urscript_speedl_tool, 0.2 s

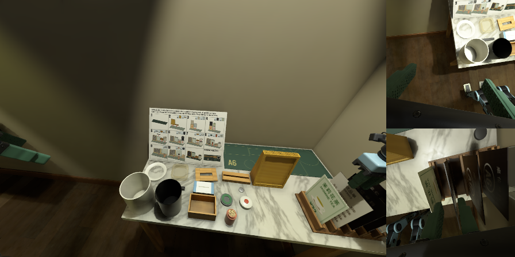R 533 412 235, 0 100 1, 99 0 -11, 25. L -388 238 224, 19 91 37, 89 0 -45, 110. Base. Camera 631, 0 62 79, 100 0 0

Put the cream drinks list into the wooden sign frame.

speedl(in_tool([-0.002, 0.003, 0.002, 0.00, 0.00, 0.00]), a=5) # right
rq_move(198) # right
speedl(in_tool([0.000, 0.000, 0.000, 0.00, 0.00, 0.00]), a=5) # left
rq_move(0) # left
set_base([0.000, 0.000, 0.00])
